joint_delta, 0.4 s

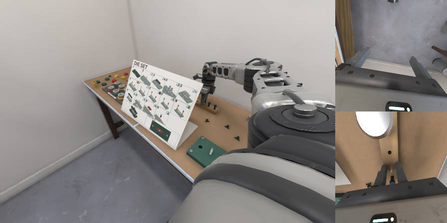R joints 70 75 -87 46 -82 74 -37, 374 -657 820, 0 0 -100, 14 -99 0, 25. L joints 134 35 -113 86 124 -97 46, 449 187 1144, 0 0 -100, 0 100 0, 110. Torso joints 384. Base. Head -46 40. Camera 99 -61 1267, 53 -55 -64, -72 -70 0

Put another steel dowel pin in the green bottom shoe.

R507505501508495506504475 B500500500 E500500
